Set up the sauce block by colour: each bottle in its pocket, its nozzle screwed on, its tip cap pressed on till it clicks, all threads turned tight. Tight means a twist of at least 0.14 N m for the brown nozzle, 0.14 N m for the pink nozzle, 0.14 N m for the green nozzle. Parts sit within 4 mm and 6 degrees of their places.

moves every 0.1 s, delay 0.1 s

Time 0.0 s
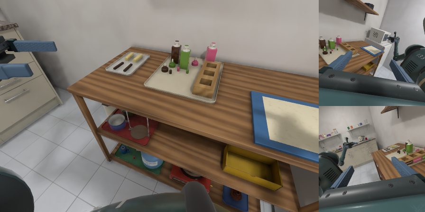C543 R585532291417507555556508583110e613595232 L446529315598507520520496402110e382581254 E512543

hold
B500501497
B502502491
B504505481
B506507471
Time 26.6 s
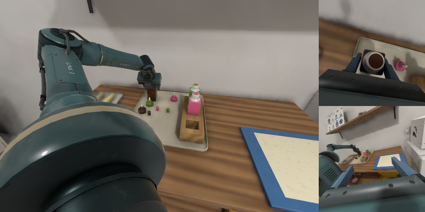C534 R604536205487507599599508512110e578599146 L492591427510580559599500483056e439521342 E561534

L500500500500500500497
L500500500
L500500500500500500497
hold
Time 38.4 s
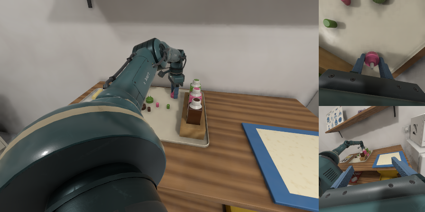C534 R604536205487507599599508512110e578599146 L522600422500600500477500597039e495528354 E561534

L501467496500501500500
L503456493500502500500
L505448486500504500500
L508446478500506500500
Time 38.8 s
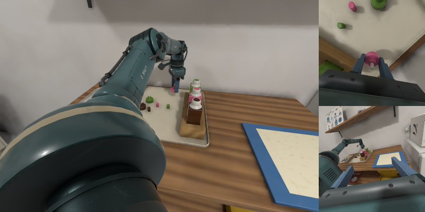C534 R604536205487507599599508512110e578599146 L523588420500600501478499598039e493521352 E561534

L511449469500509500500
L514454462499511500500e482461481
L516460456499513500500e476469483
L517465452499514500500e474477486
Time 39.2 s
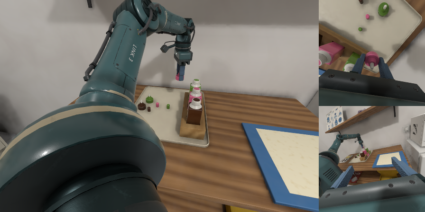C534 R604536205487507599599508512110e578599146 L527566409500600501490499599039e487503345 E561534

L518469450499515500500e475483488
L519470449499515500500e479488491
L517479454499514500500e485492493
L514490462499511500500e491494494
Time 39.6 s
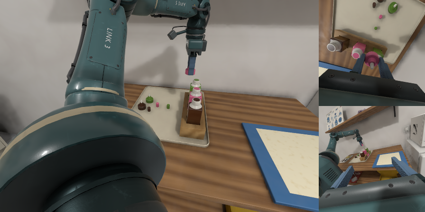C534 R604536205487507599599508512110e578599146 L535552388500600501511499599039e477495339 E561534

L509503476499507500500
L504510490
L501511499
L500507501
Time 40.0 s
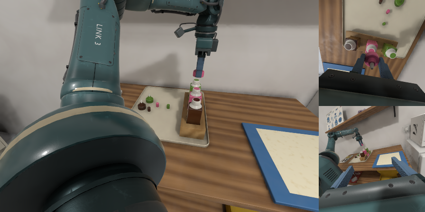C534 R604536205487507599599508512110e578599146 L539551377500600500522500598039e474493338 E561534

L500503500
hold
hold
L500504500500495500500
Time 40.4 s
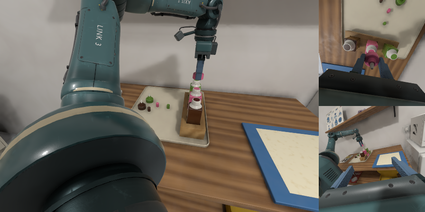C534 R604536205487507599599508512110e578599146 L539553377500600500522500598039e474494338 E561534

L500508499500490500500
L500511499501485500500
L501512499501484500500
L501513499500486500500
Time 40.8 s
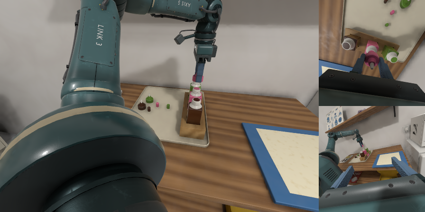C534 R604536205487507599599508512110e578599146 L539556377500600500509500600039e474493338 E561534

L501514499500491500500
L500514499500495500500
L500513499
L500513500
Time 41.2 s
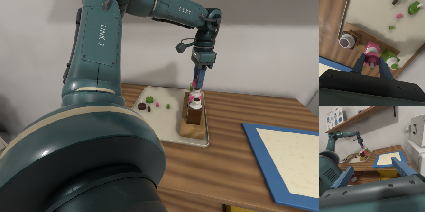C534 R604536205487507599599508512110e578599146 L539562376500600501495499600039e475493338 E561534

L500513500
L500508500
L500503500
hold
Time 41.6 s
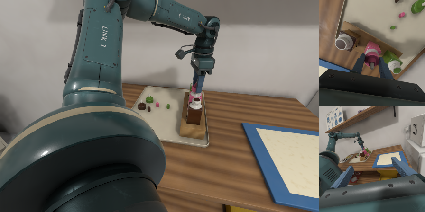C534 R604536205487507599599508512110e578599146 L539566376500600501494499600039e476494339 E561534

hold
L500502500500524500500
L500502500500548500500e491515511
L500502500500560500500
L500502500500560500500
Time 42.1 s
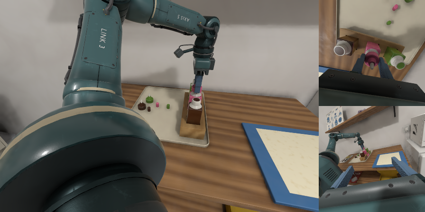C534 R604536205487507599599508512110e578599146 L539566376501600501526499597039e474497341 E561534

L500502500500560501500
L500502500500561501500
L500502500500561500500
L500502500500561500500e495515508
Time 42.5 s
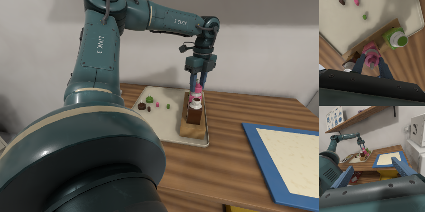C534 R604536205487507599599508512110e578599146 L539566376501600500590499543039e471502344 E561534

L500502500500560500500
L500502500500560500500
L500502500500561500500
L500502500500561500500
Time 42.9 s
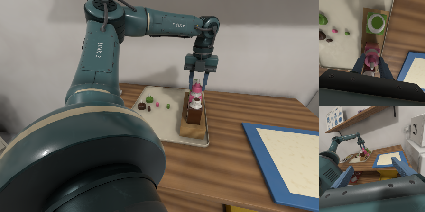C534 R604536205487507599599508512110e578599146 L539566376501600500592499460039e470507347 E561534

L500502500500561500500e498511506
L500502500500561500500
L500502500500561500500
L500502500500560500500
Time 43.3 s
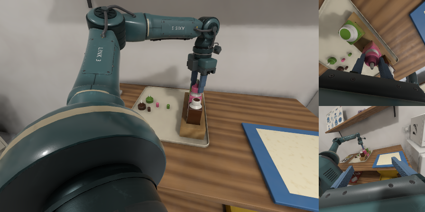C534 R604536205487507599599508512110e578599146 L539567376500600499529499404039e469511349 E561534

L500502500500560500500
L500502500500561500500e499509503
L500502500500561500500
L500502500500561500500
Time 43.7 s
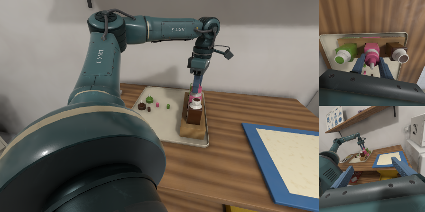C534 R604536205487507599599508512110e578599146 L539566376499600500446499416039e469513350 E561534

L500502500500561500500
L500502500500561500500
L500502500500560500500e498508503
L500502500500560500500
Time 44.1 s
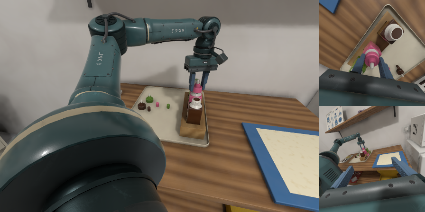C534 R604536205487507599599508512110e578599146 L539566376499600500401499486039e469515350 E561534

L499502500500561500500
L499502500500557500500
L500502500500537500500
L500502500499515500500
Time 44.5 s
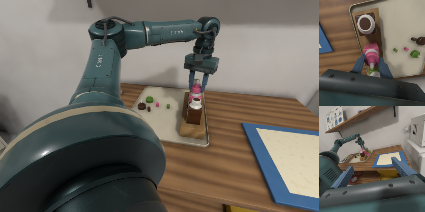C534 R604536205487507599599508512110e578599146 L539567376500600501423499564039e468517351 E561534

hold
hold
L499502500500500500510
L499502500500500500509
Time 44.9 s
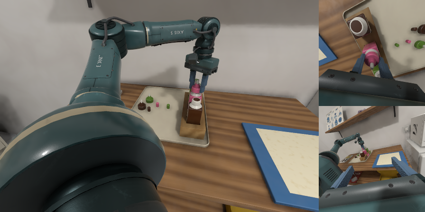C534 R604536205487507599599508512110e578599146 L539567376500600501432499574039e468517351 E561534

L500501500
hold
L500499500500496500500
L500500500500477500500e500500500
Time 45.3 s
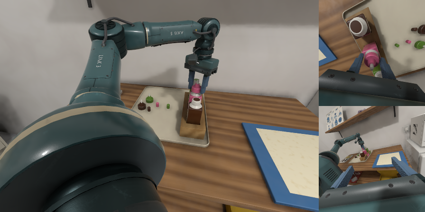C534 R604536205487507599599508512110e578599146 L539567376500600501432499574048e468517351 E561534

L500499500500455500500
L500499500500443500500
L500499500500441500500e501497499
L500500500500441500500
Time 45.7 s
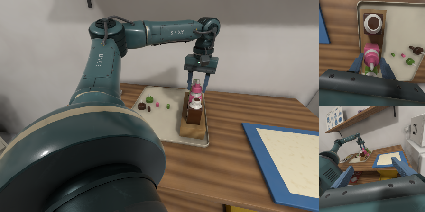C534 R604536205487507599599508512110e578599146 L539567376499600501404499529048e468516351 E561534

L500500500500441500500
L500499500500440499500
L500500500500440499500
L500500500500441500500e500497499
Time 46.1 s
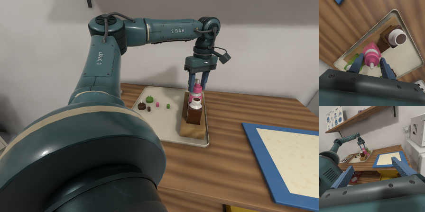C534 R604536205487507599599508512110e578599146 L539567376499600500415499447048e469514350 E561534

L500500500500441500500
L500500499500441500500
L500500499500441500500
L501500500500441500500
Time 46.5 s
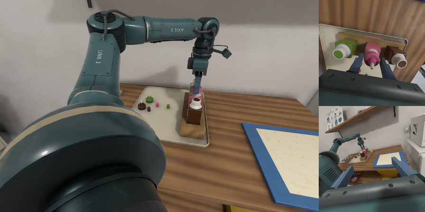C534 R604536205487507599599508512110e578599146 L539567376500600499484499401048e469513349 E561534

L500500501500440500500e501495498
L500500501500440500500
L500500500500441500500
L500500499500441500500
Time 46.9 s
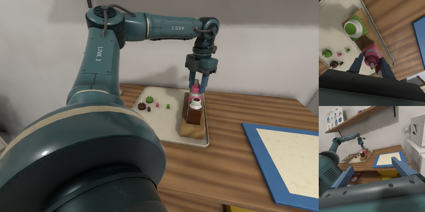C534 R604536205487507599599508512110e578599146 L539567376500600499565499424048e469510348 E561534

L500500500500441500500
L500500500500441500500e502492496
L501500501500441500500
L500500500500441500500
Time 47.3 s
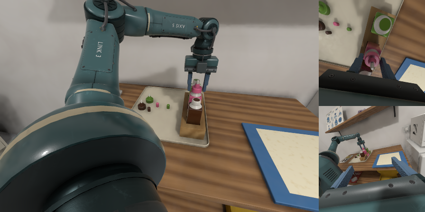C534 R604536205487507599599508512110e578599146 L539567376501600500600499498048e470506346 E561534

L500500500500440500500
L500499500500440500500
L500500500500441500500e506489492
L500500500500441500500
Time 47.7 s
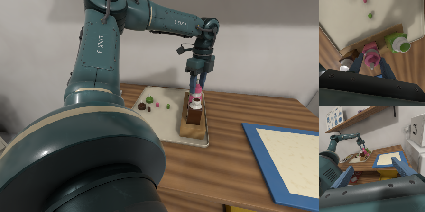C534 R604536205487507599599508512110e578599146 L539567376501600500567499574048e472501343 E561534

L500500500500445500500
L500499500500464500500
L500500500500486500500
hold
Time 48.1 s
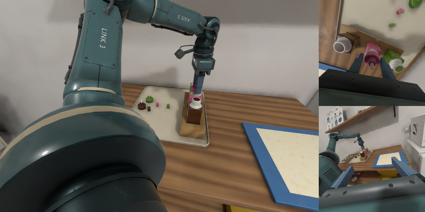C534 R604536205487507599599508512110e578599146 L539566376500600501501499600048e475496340 E561534

hold
L500500500500500500488
hold
hold
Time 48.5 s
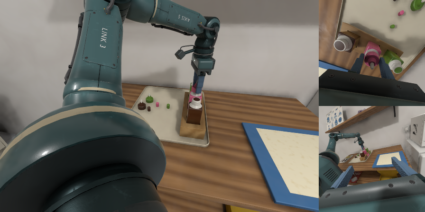C534 R604536205487507599599508512110e578599146 L539566376500600501498499600040e475495340 E561534

hold
L500500500500504500500
L500501500500524500496
L500501500500546500500
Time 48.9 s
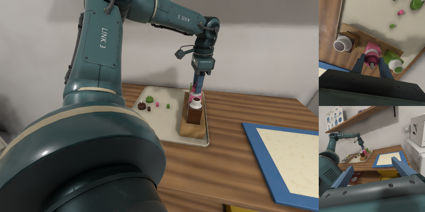C534 R604536205487507599599508512110e578599146 L539566376500600501504499600039e475496340 E561534

L500501500500557500500e491516511
L500502500500559500500
L500502500500560500500
L500502500500560500500
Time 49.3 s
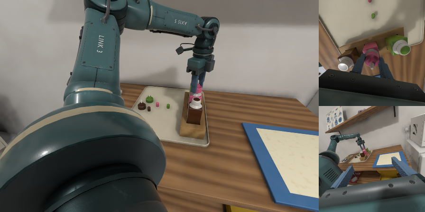C534 R604536205487507599599508512110e578599146 L539567376501600500575499566039e472501344 E561534

L500502500500559500500
L500502500500559500500
L500502500500560500500e496513507
L500502500500560500500
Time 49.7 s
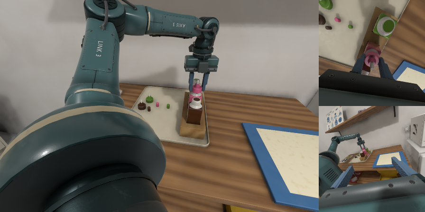C534 R604536205487507599599508512110e578599146 L539567376501600500599499487039e470505346 E561534

L500502500500559500500
L500502500500559500500
L500502500500560500500
L500502500500560500500e497510504
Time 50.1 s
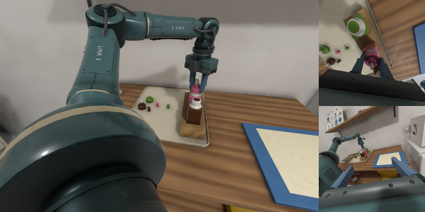C534 R604536205487507599599508512110e578599146 L539567376500600499555499417039e469510348 E561534

L500502500500560500500
L500502500500559500500
L500502500500559500500
L500502500500560500500
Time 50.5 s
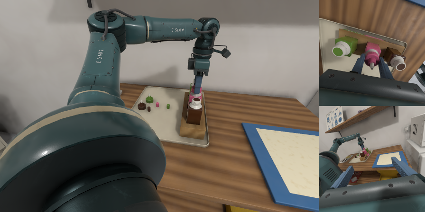C534 R604536205487507599599508512110e578599146 L539567376500600499473499404039e469513350 E561534

L500502500500560500500e499508503
L500502500500560500500
L500502500500560500500
L500502500500559500500
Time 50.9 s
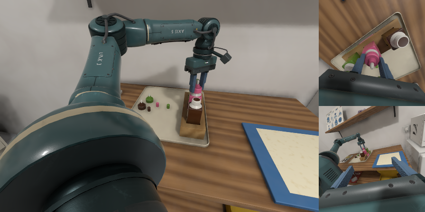C534 R604536205487507599599508512110e578599146 L539567377499600500409499458039e469515351 E561534

L500502500500559500500
L500502500500560500500e498508503
L500502500500560500500
L500502500500556500500
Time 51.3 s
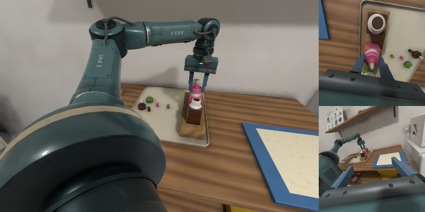C534 R604536205487507599599508512110e578599146 L539567377499600500409499541039e468517351 E561534

L500502500500536500500
hold
hold
L500502500500500500500
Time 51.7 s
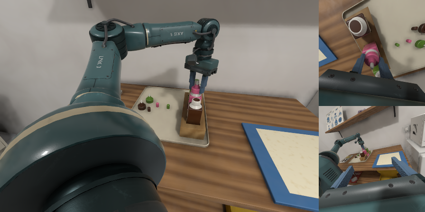C534 R604536205487507599599508512110e578599146 L539567377500600501434499575039e468518352 E561534

L500502500500500500510
L500502500500500500509
hold
L500500499
L500500499500496500500
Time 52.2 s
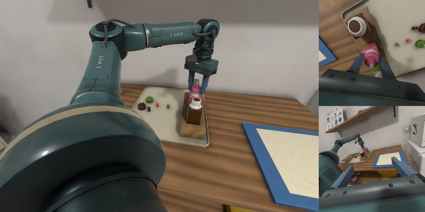C534 R604536205487507599599508512110e578599146 L539568377500600501434499575048e468518352 E561534

L500500500500479500500
L500499500500460500500
L500499500500450500500e501498499
L500499500500448500500
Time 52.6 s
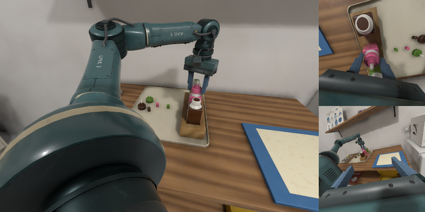C534 R604536205487507599599508512110e578599146 L539568376499600501415499553048e468517351 E561534

L500500500500447500500
L500499500500447500500
L500499500500448500500
L500500500500448500500e500498499
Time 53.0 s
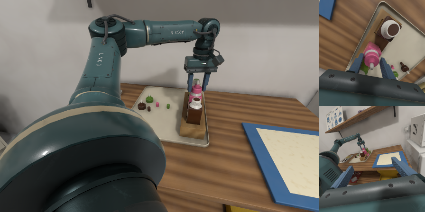C534 R604536205487507599599508512110e578599146 L539567376499600500402499480048e469516351 E561534

L500500500500447500500
L500500500500451500500
L501500500500469500500
L500500500500488500500
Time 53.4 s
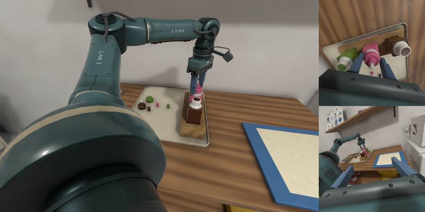C534 R604536205487507599599508512110e578599146 L539567376499600499441499419048e469514350 E561534

hold
hold
L500500499500500500488
hold
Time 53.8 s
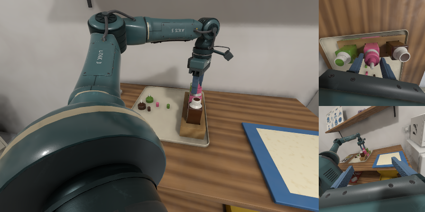C534 R604536205487507599599508512110e578599146 L539567376499600499450499413048e469513350 E561534

hold
hold
L500501500500504500500
L500501500500524500496
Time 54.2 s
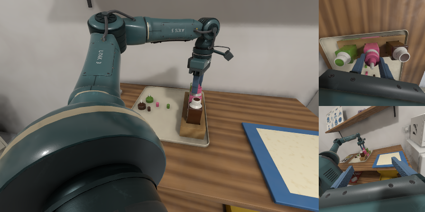C534 R604536205487507599599508512110e578599146 L539567376499600499450499413039e469513350 E561534

L500501500500545500500
L500502500500556500500e498508503
L500502500500558500500
L500502500500558500500
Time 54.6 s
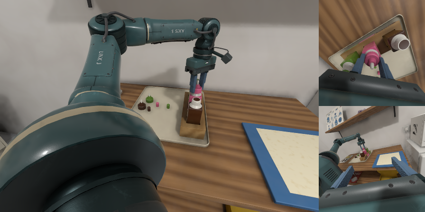C534 R604536205487507599599508512110e578599146 L539567376499600500413499451039e469515350 E561534

L500502500500556500500
L500502500499548500500
L500502500499539500500
L500502500500529500500e498506502
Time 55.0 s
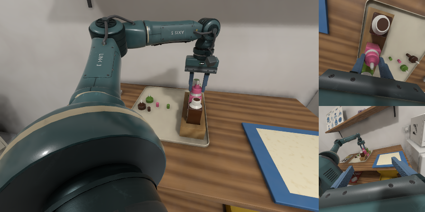C534 R604536205487507599599508512110e578599146 L539567376499600501403499526039e469516351 E561534

L500502500500522500500
L500502500499515500500
L500502500499510500500
hold
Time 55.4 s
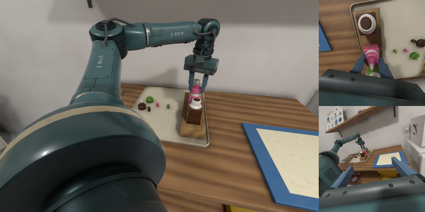C534 R604536205487507599599508512110e578599146 L539568376499600501417499555039e468518352 E561534

hold
L501502500500509500500
L501502500500515500500
L501502500500512500500
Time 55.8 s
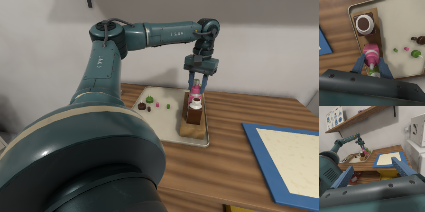C534 R604536205487507599599508512110e578599146 L539568376499600500421499561039e468518352 E561534

hold
hold
L501501500500501500512
hold
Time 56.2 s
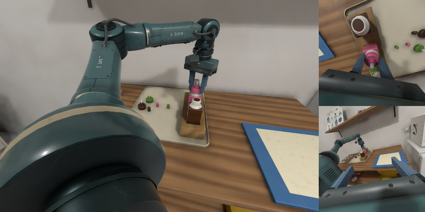C534 R604536205487507599599508512110e578599146 L539568377499600501427499568039e468518352 E561534

hold
hold
L500499500
L499490500
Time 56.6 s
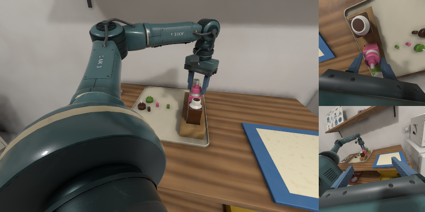C534 R604536205487507599599508512110e578599146 L539568376499600501428499569051e468518352 E561534

L499477500500498500500
L496462503500492500500
L492455506500484500500
L484459510500470500500e496490495
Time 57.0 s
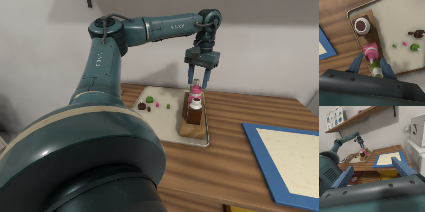C534 R604536205487507599599508512110e578599146 L538559377499600501425499566051e469515350 E561534

L477471514500459500500e492496497
L474485516500453500500e488501498
L474495517500451500500e487504499
L475500517500451500500
